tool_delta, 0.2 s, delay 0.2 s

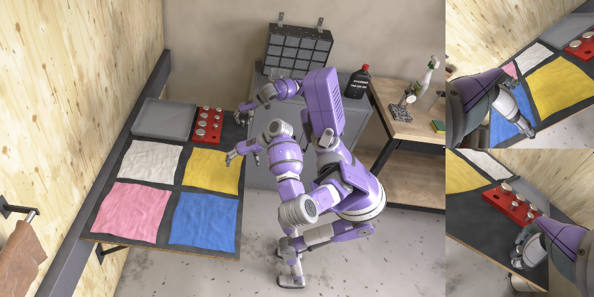R 205 1046 1326, 0 100 0, -100 0 9, 31, tips 15 24 124, 24 70 125, 6 70 125, -10 40 66. L 163 884 864, 0 100 0, 100 0 -8, 96, tips 15 12 123, 21 -106 124, 4 -106 125, -13 -107 122. Base. Camera 1980, 6 69 72, 100 -9 0

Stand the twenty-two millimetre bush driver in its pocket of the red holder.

R499500501500500500492t500504500i500495500m500496500r500500500 B500500500
